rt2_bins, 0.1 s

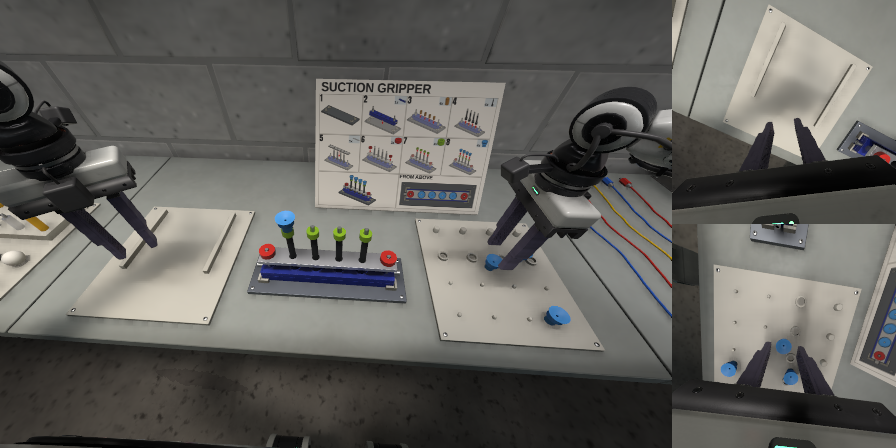R 453 -302 56, 0 0 -100, 100 0 0, 48. L 396 377 99, 0 0 -100, 57 -82 0, 38. Base. Head 3 47. Camera 149 5 444, 68 4 -74, 6 -100 0

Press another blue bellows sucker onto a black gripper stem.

0 128 128 128 128 128 128 160 128 128 128 128 128 128 179 128 128 128 128 128
